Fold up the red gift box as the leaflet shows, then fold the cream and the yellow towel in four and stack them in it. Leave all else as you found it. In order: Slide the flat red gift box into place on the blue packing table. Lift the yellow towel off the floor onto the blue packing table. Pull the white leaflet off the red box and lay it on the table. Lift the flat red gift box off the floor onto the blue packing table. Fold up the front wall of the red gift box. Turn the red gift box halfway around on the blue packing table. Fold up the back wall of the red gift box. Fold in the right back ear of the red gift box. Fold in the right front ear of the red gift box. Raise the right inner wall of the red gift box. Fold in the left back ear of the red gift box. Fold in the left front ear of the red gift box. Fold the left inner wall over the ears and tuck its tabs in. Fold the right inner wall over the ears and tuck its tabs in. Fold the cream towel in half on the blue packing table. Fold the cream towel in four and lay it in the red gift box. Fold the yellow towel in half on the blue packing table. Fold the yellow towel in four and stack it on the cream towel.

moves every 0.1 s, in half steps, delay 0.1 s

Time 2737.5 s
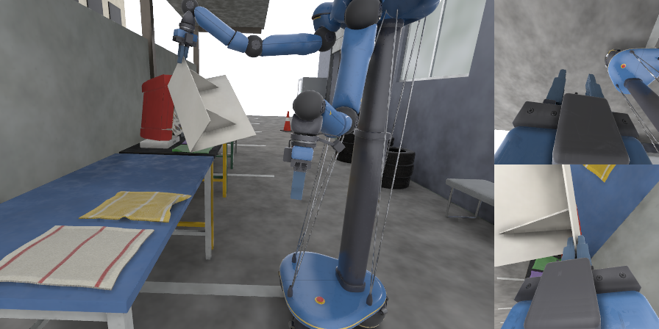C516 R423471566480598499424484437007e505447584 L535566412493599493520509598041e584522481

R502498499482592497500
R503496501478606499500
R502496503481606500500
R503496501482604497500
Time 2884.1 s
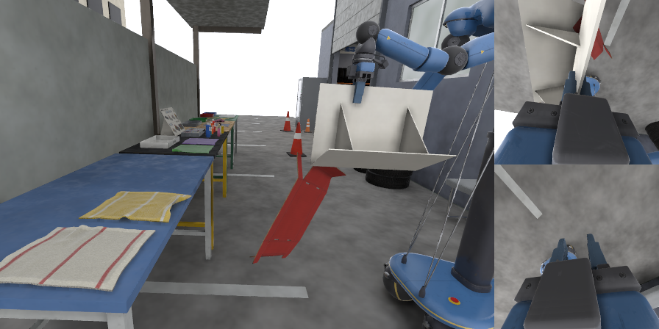C516 R665556701485598514544494590039e730515640 L599507500494598517495483598008e680468495

L502478544559502503500
L501500487479498501500
L502518444421496498500
L504512431404494494500
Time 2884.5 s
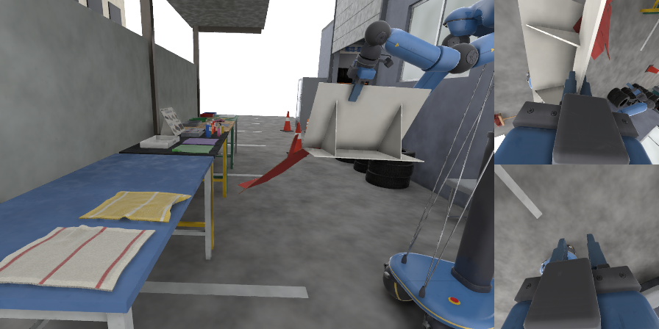C516 R665556701485598514544494590039e730515640 L598506503492595531497469595008e680469496

L507500429405494492500
L506484427403494493500
L507472432409494494500
L505486478473498498500
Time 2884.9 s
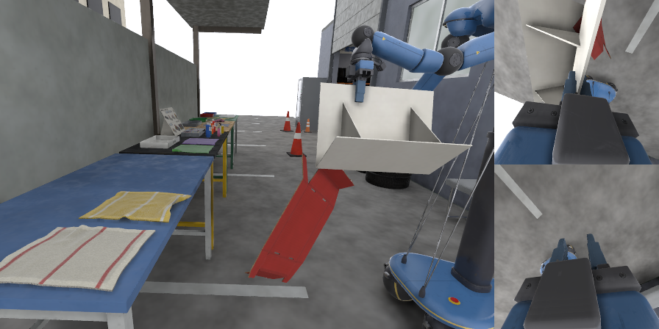C516 R665556702485598514544494590039e730515640 L599505487497590457492543590008e680468510

L501514535552504500500
L499520562592506503500
L496506571596506506500
L498494575596506506500
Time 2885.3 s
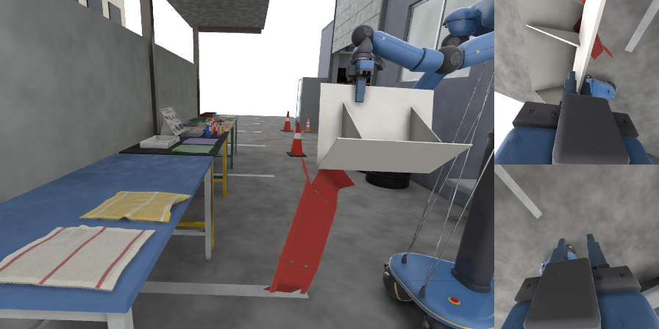C516 R665556701485598514544494590039e730515640 L599507495495600494493505600008e679468500

L499478574596506506500
L501476554571504504500
L502496499496498500500
L502518451428496498500
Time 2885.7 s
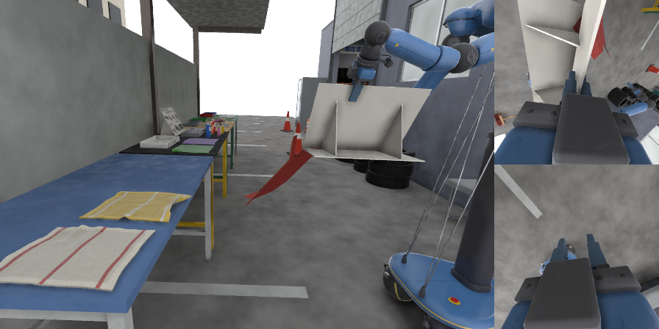C516 R665556701485598514544494590039e730515640 L599504507494586550498450587008e680468492

L502514432404494497500
L506502427403494493500
L508488426405494492500
L507474429404494494500
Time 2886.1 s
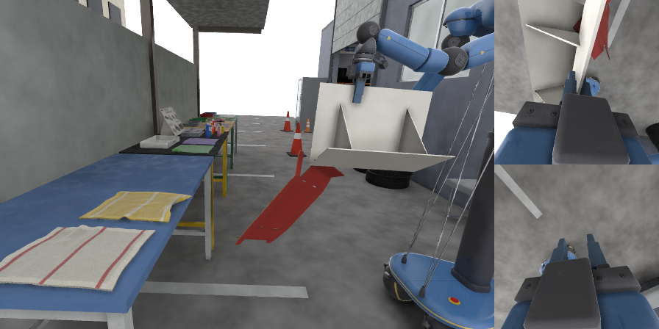C516 R665556702485598514544494590039e730515640 L599507492495598479493521598008e680468506

L505482466456498497500
L502508525538502500500
L500520559587504502500
L496510571594506507500
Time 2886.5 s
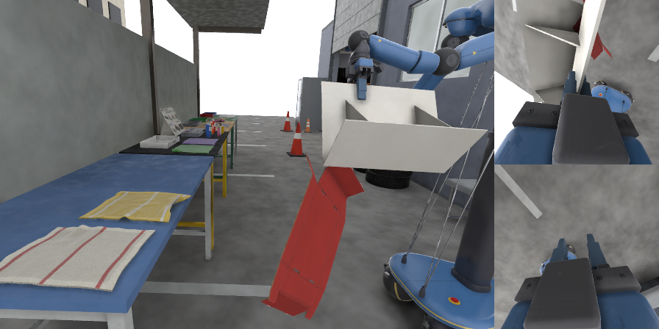C516 R664556702485598514544494590039e730515640 L599506490497596473492527596008e679468504

L497496573594506507500
L499482574596506506500
L499472562581506505500
L500492512513502501500
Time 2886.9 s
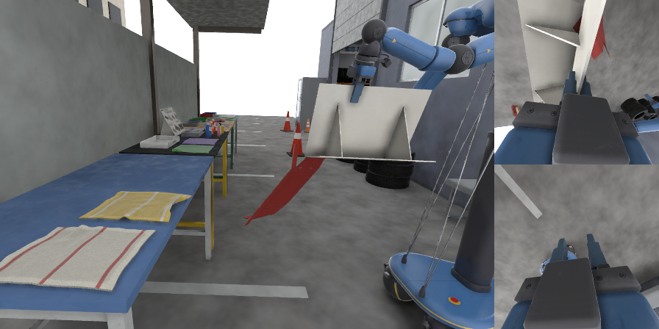C516 R665556701485598514544494590039e730515640 L599505506494589544497455589008e680467491

L502516458437496497500
L503518434405494496500
L506506430404494494500
L506490427403494493500
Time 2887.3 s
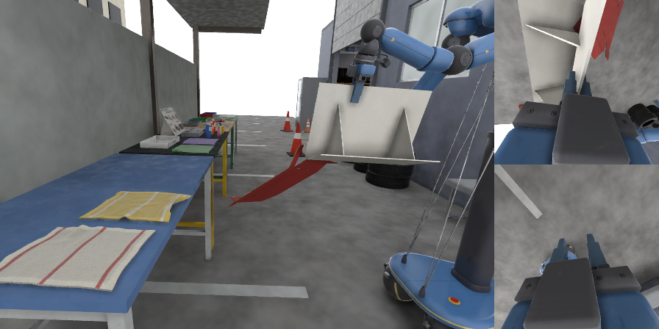C516 R665556701485598514544494590039e730515640 L599507497494600502494498600008e680469502

L508476426401494494500
L505478456441496497500
L501502513522502501500
L499520555579504502500
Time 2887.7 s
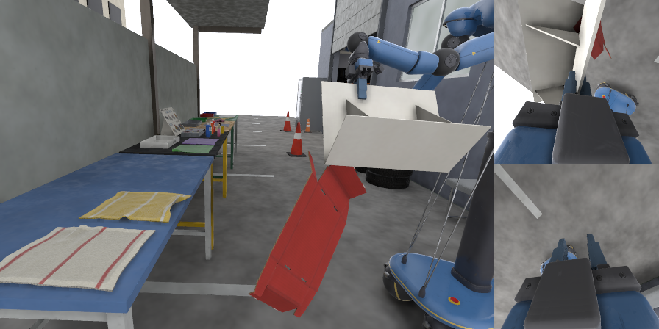C516 R664556702485598514544494590039e730515640 L599504486497588452491547588008e679468508

L496512569595506504500
L497498573594506507500
L498484575595506508500
L499474569591504506500
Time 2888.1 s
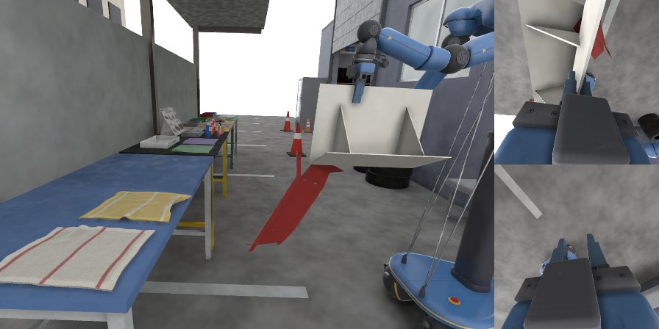C516 R665556701485598514544494590039e730515640 L599506502494597525495475597008e680468494

L501484528534502502500
L501508476461498499500
L501516457434496497500
L505512459443496496500
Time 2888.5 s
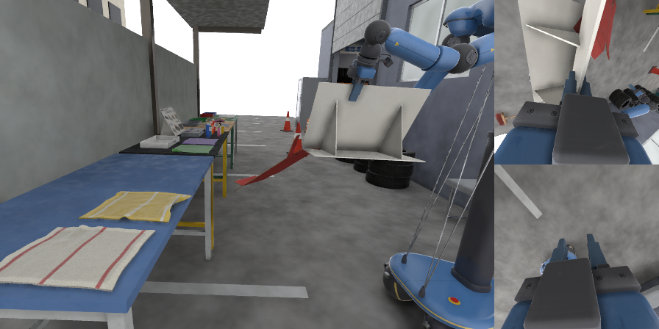C516 R665556701485598514544494590039e730515640 L598506503493595531496469595008e680468496

L506506468457498496500
L503502475470498498500
L502498485485500498500
L503498493496500500500
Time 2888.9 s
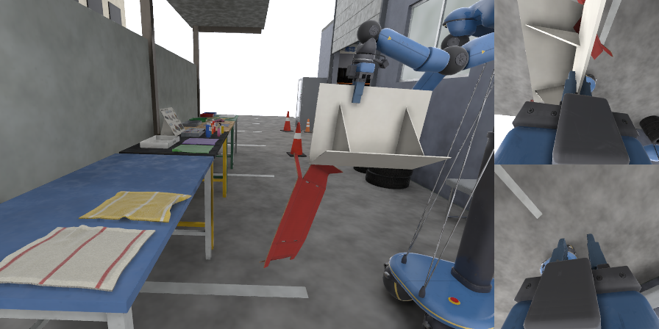C516 R665556702485598514544494590039e730515640 L599507497494600500494499600008e679468500

L503498501500500500500
hold
L501496502
hold
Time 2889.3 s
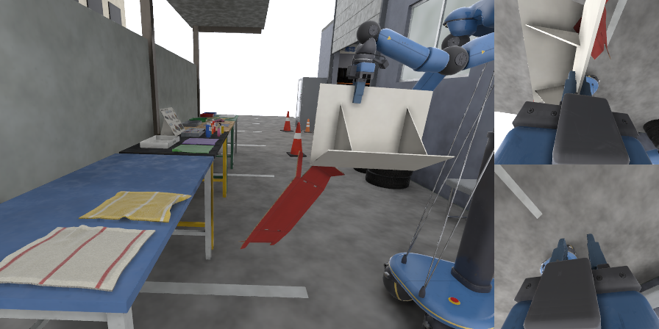C516 R665556701485598514544494590039e730515640 L599507496495600500494500600008e680468500

hold
hold
hold
hold
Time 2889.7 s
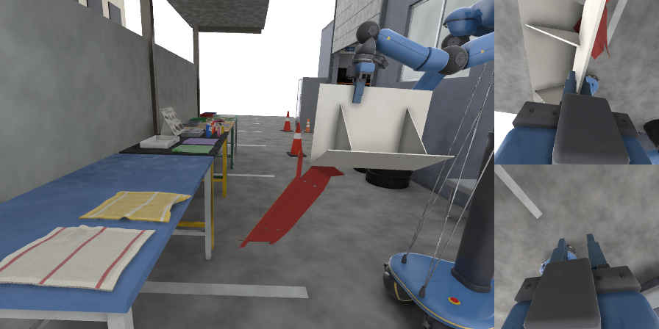C516 R665556701485598514544494590039e730515640 L599507496495600500494500600008e679468500

hold
hold
L502496518523502502500
L500492538549504502500
L500484552572504502500
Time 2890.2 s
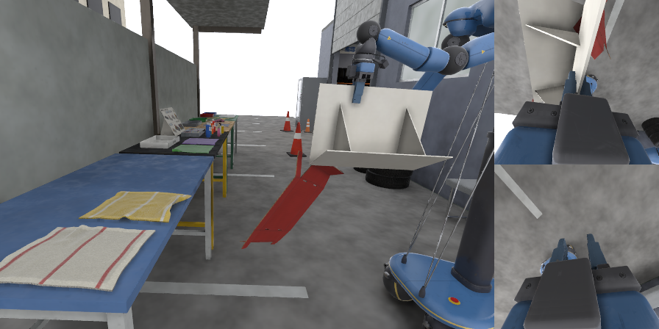C516 R665556702485598514544494590039e730515640 L599507498494600507495493600008e680468499

L499472558583504504500
L502486518528502503500
L503510463450498499500
L503516437408494497500
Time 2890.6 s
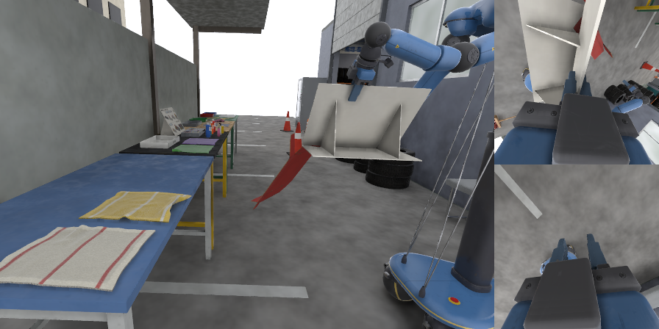C516 R665556701485598514544494590039e730515640 L598505505494591541498458591008e680468494

L505506433404494494500
L507492429404494494500
L508478426404494494500
L507474444429496496500
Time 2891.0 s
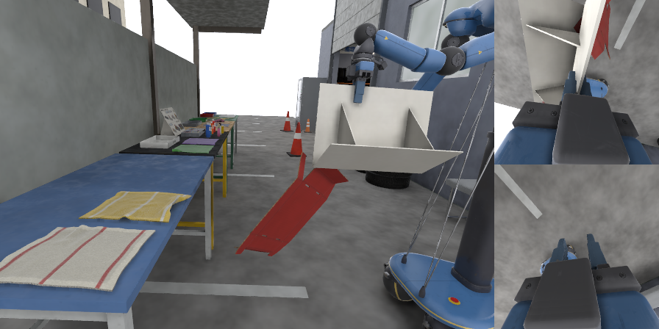C516 R665556702485598514544494590039e730515640 L599506490496595468493532594008e680469508

L502496499504500500500
L499518548570504503500
L499514569595506504500
L497500573596506506500
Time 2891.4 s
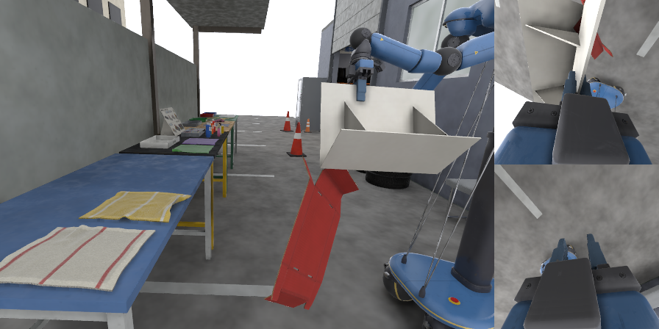C516 R665556701485598514544494590039e730515640 L599507492496598483493517598008e679468502

L498486575596506506500
L498472572596506506500
L501480532544502503500
L503504475464496499500
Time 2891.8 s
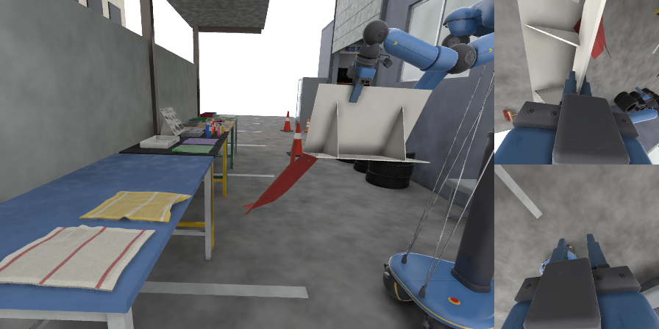C516 R665556701485598514544494590039e730515640 L599504507494586551498449586008e680467491

L503518441412494496500
L504510431404494494500
L506496427403494493500
L506480427404494494500
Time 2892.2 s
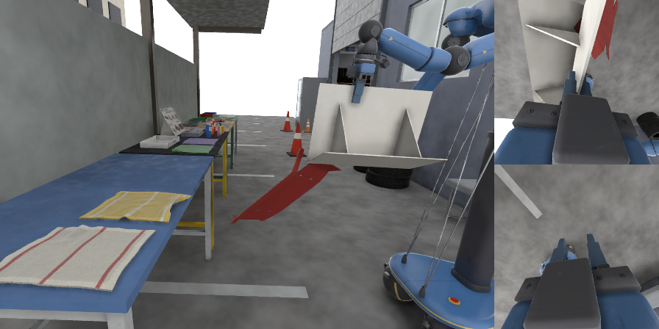C516 R665556702485598514544494590039e730515640 L599507494494599490494510599008e680468504

L506472439419496495500
L504492488487500499500
L501516542562504501500
L498518565595506504500
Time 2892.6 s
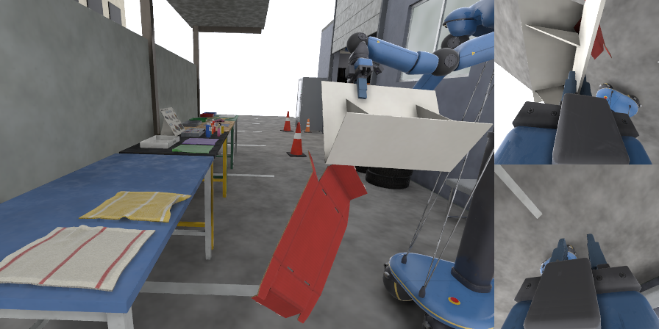C516 R664556702485598514544494590039e730515640 L599505488497592461492539592008e679468506

L496504571596506506500
L498490575596506506500
L499474574596506506500
L502478544559504503500
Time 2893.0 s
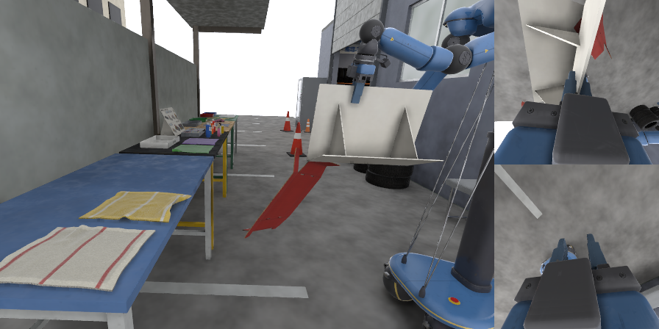C516 R665556701485598514544494590039e730515640 L599506504494593535497464593008e680468492

L501502487480498498500
L502518444420494496500
L504512431402494496500
L506500427404494494500
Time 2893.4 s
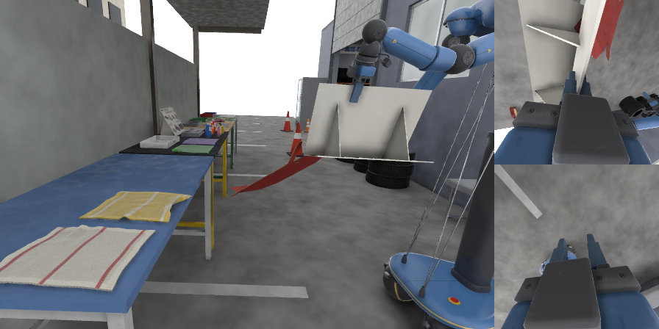C516 R665556701485598514544494590039e730515640 L599507499493599512495487599008e680468500

L506484427404494494500
L507472432411496495500
L505486478472500497500
L501514535550502501500
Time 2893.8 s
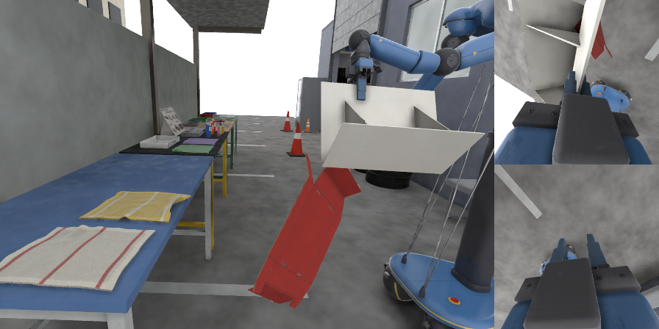C516 R665556702485598514544494590039e730515640 L599504485497585448492551585008e680469510

L499520562592504503500
L496506571596508506500
L497492573596506506500
L499478574596506506500
